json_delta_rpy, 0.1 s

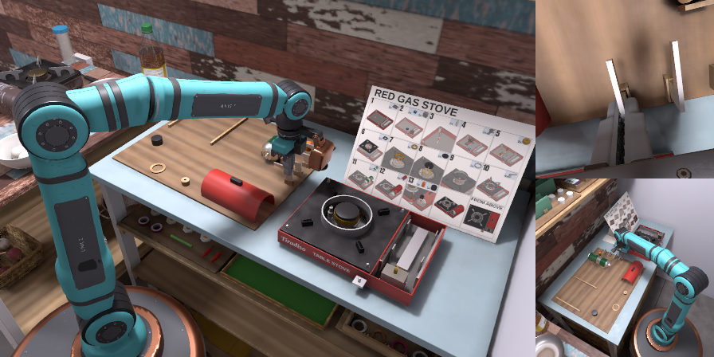R 622 -155 60, 0 0 -100, 98 17 0, 3. Camera -112 -799 830, 55 54 -64, 70 -71 0

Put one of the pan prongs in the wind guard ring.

{"arm": {"position": {"x": 0.7, "y": -9.4, "z": 19.9}, "rotation": {"roll": -0.3, "pitch": 0.3, "yaw": 1.6}, "grip": 0.00}}
